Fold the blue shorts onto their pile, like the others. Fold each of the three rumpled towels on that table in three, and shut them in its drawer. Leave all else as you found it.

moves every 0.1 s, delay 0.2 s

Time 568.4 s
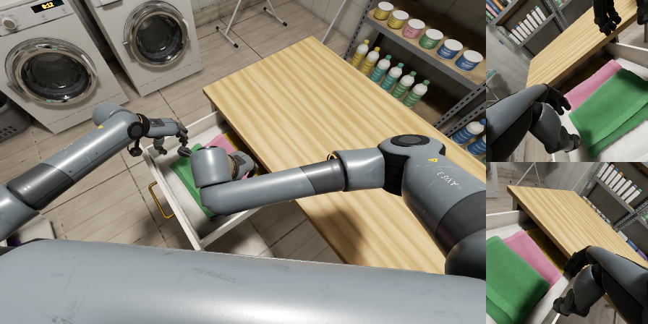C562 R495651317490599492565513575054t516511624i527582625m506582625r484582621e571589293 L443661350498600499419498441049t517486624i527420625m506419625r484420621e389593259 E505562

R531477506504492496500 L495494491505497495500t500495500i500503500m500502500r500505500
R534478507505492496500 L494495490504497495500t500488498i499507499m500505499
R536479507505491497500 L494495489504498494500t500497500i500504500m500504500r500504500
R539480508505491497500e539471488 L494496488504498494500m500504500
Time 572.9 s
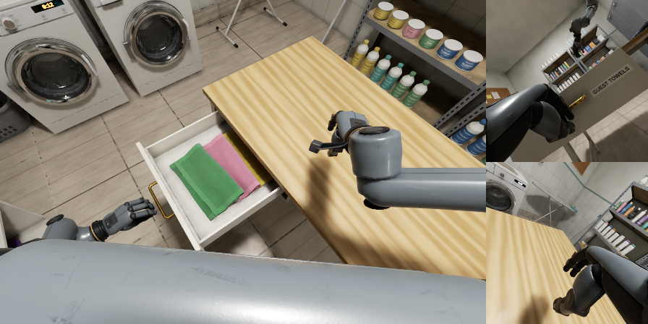C562 R559626330504599516526483595054t516511624i527582625m506582625r484582621e625547259 L423694305561567542445574462003t517463623i524443625m506444624r487443621e409612233 E505562

L508500505
L509500506
L511501507m500497502
L514502510m500495503
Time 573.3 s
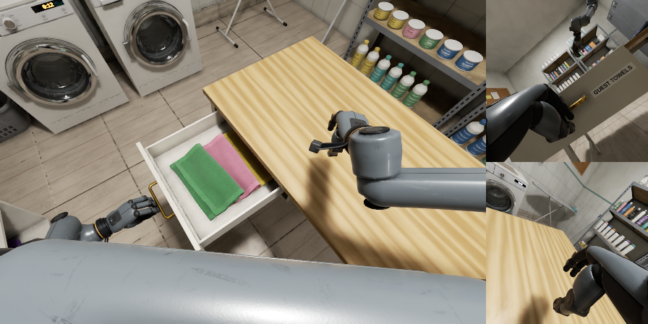C562 R559626330504599517526483595054t516511624i527582625m506582625r484582621e625547260 L425694307561567542445574462001t517463623i524443625m506447623r487443621e410613233 E505562

R502501501 L518502512m500493503
L520502514m500492504
L521502515m500492504
L522502515m500491504
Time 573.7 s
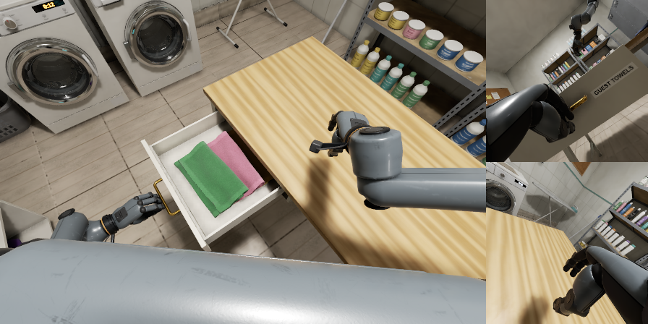C562 R560626330504599517526483595054t516511624i527582625m506582625r484582621e625547260 L430694310561567542445575462001t517463623i524443625m506448623r487443621e412613233 E505562

L522502516
L523501516m500491503
L523501516m500491503
L523501516m500490503e504502507
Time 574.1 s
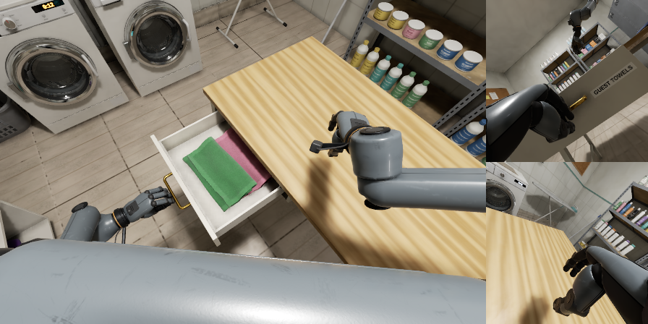C562 R560626330504599517526483595054t516511624i527582625m506582625r484582621e625547260 L438694315561567542445575462002t517463623i524443625m506446624r487443621e415615234 E505562

R500500501 L523501516
L522501516
L522500516m500490503
L523500517
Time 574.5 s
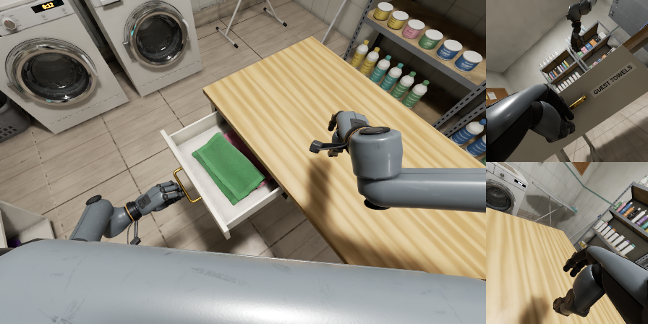C562 R560626330504599517526483595054t516511624i527582625m506582625r484582621e625547260 L446694321561567542445574462002t517463623i524443625m506444624r487443621e417616236 E505562

L523500517
L523500517
L523500517m500491504
L523500517
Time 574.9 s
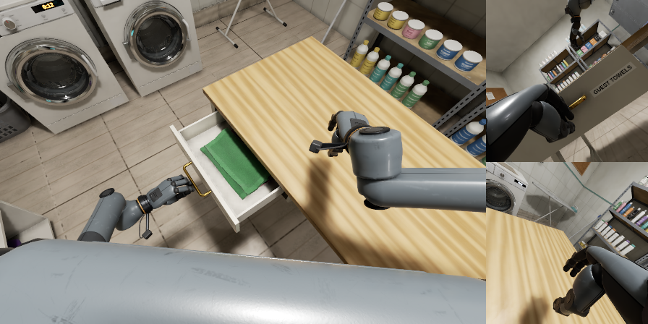C562 R560626330504599517526483595054t516511624i527582625m506582625r484582621e625547260 L454694326561567542445574462003t517463623i524443625m506444624r487443621e420618238 E505562

R501501501 L523500517
L523500517
L522500517
L522500517
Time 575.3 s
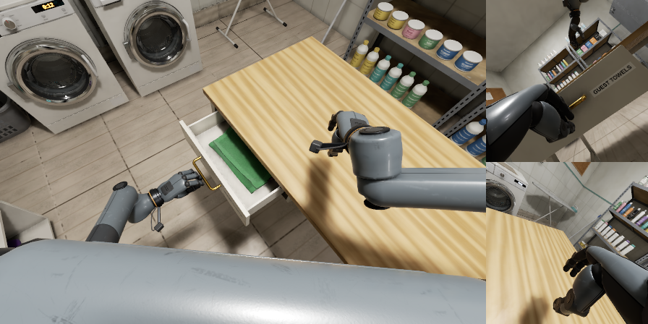C562 R560626330504599517526483595054t516511624i527582625m506582625r484582621e625547260 L462694332561567542445574462003t517463623i524443625m506443625r487443621e423619242 E505562

L523500517m500492502
L522500517
L522500517
L522500517
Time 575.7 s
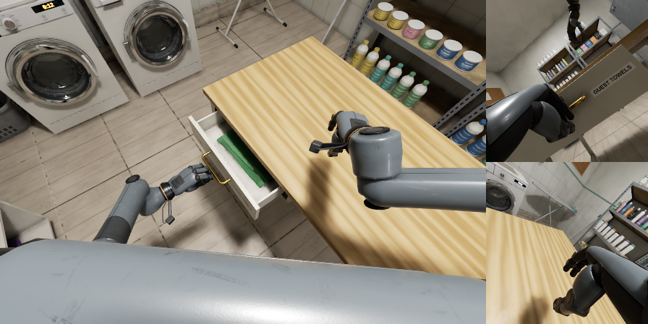C562 R560626330504599517526483595054t516511624i527582625m506582625r484582621e625547260 L470694337561567542445574462003t517463623i524443625m506443625r487443621e427620246 E505562

L522500517m500492503
L521500516e507500515
L520500515e506499514
L518500514
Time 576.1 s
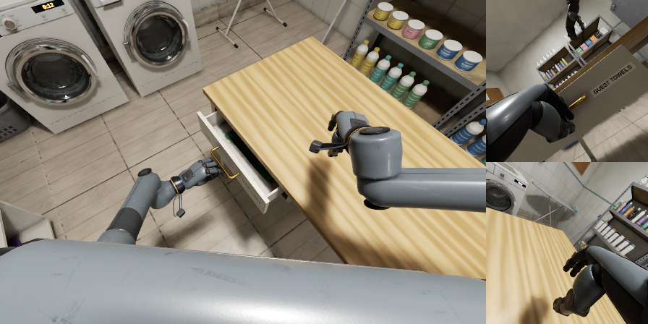C562 R560626330504599517526483595054t516511624i527582625m506582625r484582621e625547260 L477694342562567542445574462003t517463623i524443625m506443624r487443621e431620251 E505562

L516500513
L514500511
L512500510
L511500509
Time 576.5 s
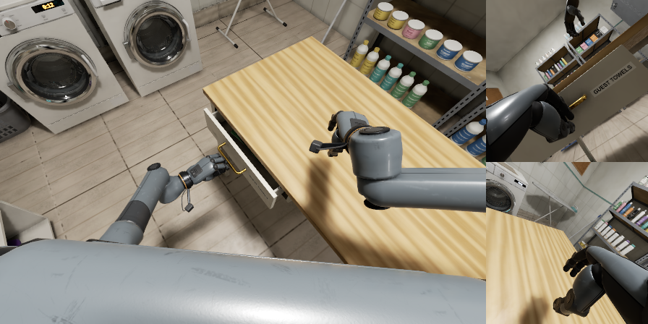C562 R560626330504599517526483595054t516511624i527582625m506582625r484582621e625547260 L484694347562567542445574462003t517463623i524443625m506443625r487443621e434620256 E505562

L509500508
hold
L504500504
hold
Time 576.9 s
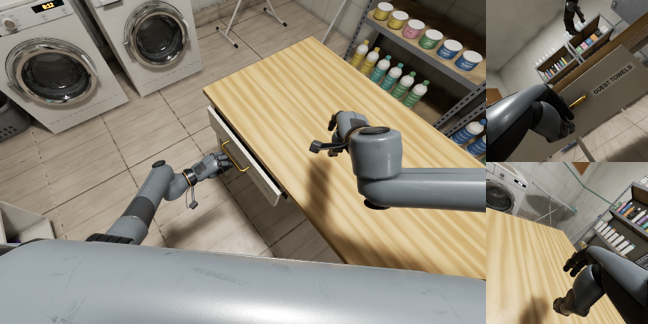C562 R560626330504599517526483595054t516511624i527582625m506582625r484582621e625547260 L487694349562567542445574462003t517463623i524443625m506443625r487443621e435620259 E505562

Lm500493503
L504500504
L506500505
L507501506m500493502
L508501507
L508501507
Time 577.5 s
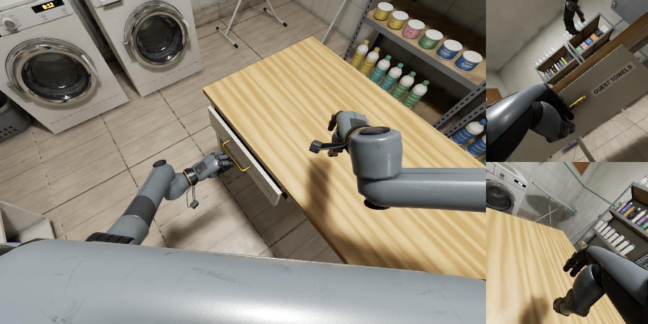C562 R560626330504599517526483595054t516511624i527582625m506582625r484582621e625547260 L488694350561567542445574462003t517463623i524443625m506443625r487443621e436620259 E505562

L508501507
L508501506
L508500506
L508500507
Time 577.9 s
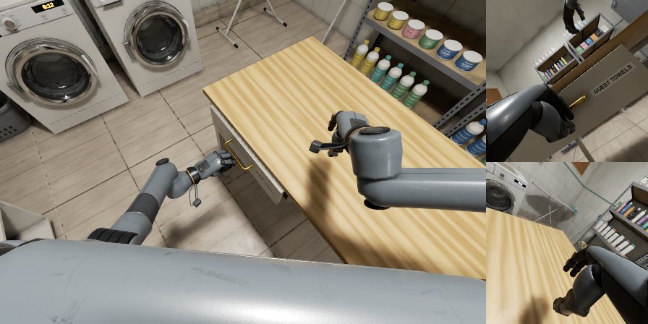C562 R560626330504599517526483595054t516511624i527582625m506582625r484582621e625547260 L490694351562567542445575462003t517463623i524443625m506443625r487443621e437619261 E505562

L508501507
L508501507
L507500506m500494502
L506500506
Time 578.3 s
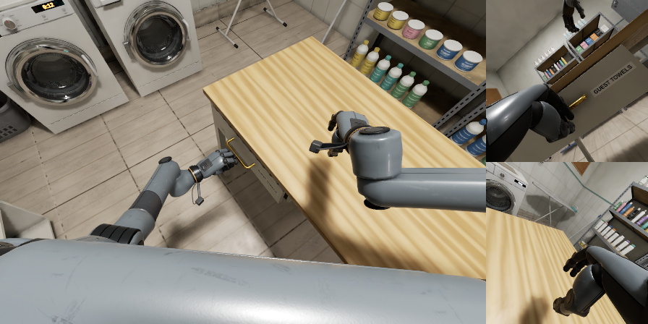C562 R560626330504599517526483595054t516511624i527582625m506582625r484582621e625547260 L492694353562567542445575462003t517463623i524443625m506443625r487443621e438619263 E505562

L506501505
L506501505
L506501505
L506501505
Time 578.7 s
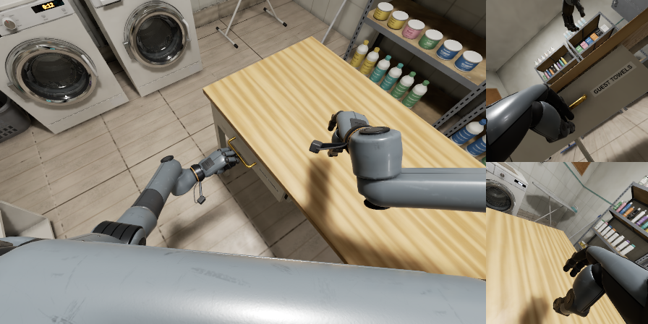C562 R560626330504599517526483595054t516511624i527582625m506582625r484582621e625547260 L494694354562567542445575462003t517463623i524443625m506443624r487443621e439619265 E505562

L506501505
L506501505
L506501505m500494503
L506501505
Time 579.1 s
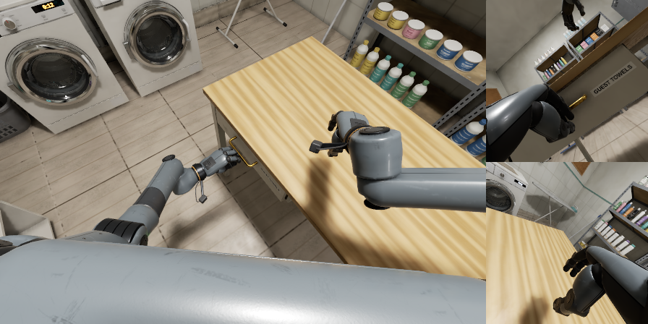C562 R560626330504599517526483595054t516511624i527582625m506582625r484582621e625547260 L495694354562567542445575462003t517463623i524443625m506443624r487443621e440618266 E505562

L506501506
L506501506
L507501505
L507502506
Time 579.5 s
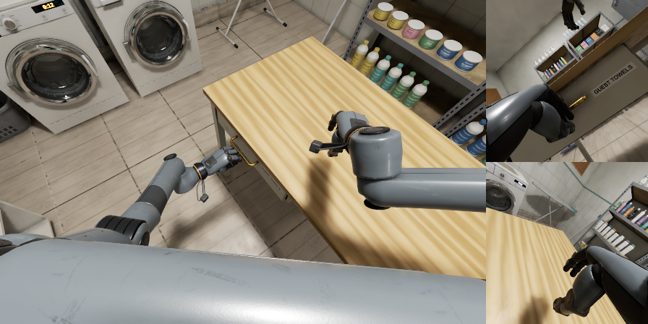C562 R560626330504599517526483595054t516511624i527582625m506582625r484582621e625547260 L496694355562566542445575463002t517463623i524443625m506444625r487443621e441618267 E505562

L508502506
L501501501500500500500m500491503
L500502501499500501500m500489504
hold
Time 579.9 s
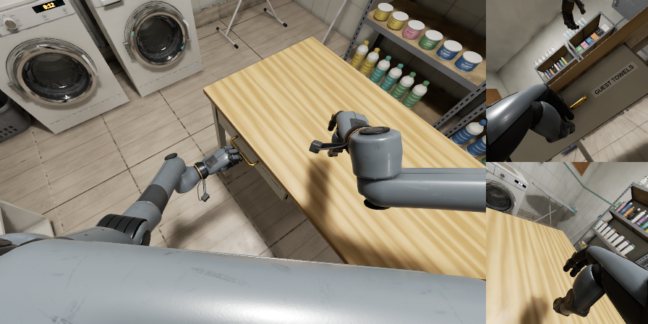C562 R560626330504599517526483595054t516511624i527582625m506582625r484582621e625547260 L497693356562566542445575463001t517463623i524443625m506447624r487443621e442618268 E505562

hold
Lm500493502
hold
L501501502t500501501i500499500m500493502
